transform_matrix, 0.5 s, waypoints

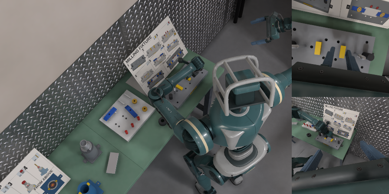R 317 -353 401, 61 60 -52, 77 -60 21, 110. L 479 -45 82, 36 10 -93, 27 -96 0, 32. Base. Camera -376 571 1721, 46 -18 -87, -53 -84 -11
right matrix: 0.188 0.769 0.610 0.317 0.523 -0.604 0.601 -0.353 0.831 0.206 -0.516 0.401; gripper: 0.110
left matrix: 0.892 0.269 0.363 0.479 0.248 -0.963 0.103 -0.045 0.378 -0.002 -0.926 0.082; gripper: 0.032
base: 0.000 0.000 0.000

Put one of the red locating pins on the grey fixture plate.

right matrix: 0.188 0.769 0.610 0.317 0.523 -0.604 0.601 -0.352 0.831 0.206 -0.516 0.401
left matrix: 0.977 0.050 0.205 0.481 0.049 -0.999 0.012 0.142 0.205 -0.001 -0.979 0.096
